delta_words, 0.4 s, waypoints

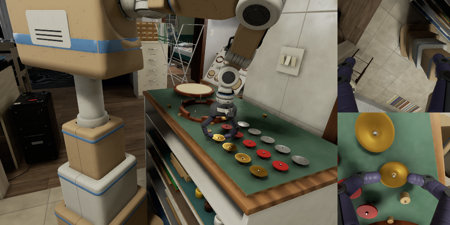R 194 381 654, -1 100 0, -100 -1 2, 39, tips 0 -27 130, 0 28 130. L -465 46 1189, 0 100 0, 88 0 -47, 126, tips 0 75 146, 0 -74 147. Base. Camera 1290, 1 40 92, 100 -3 0

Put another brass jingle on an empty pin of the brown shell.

R left 1 up 16 away 1 close 16t500504499i500495499 L right 0 B500500500
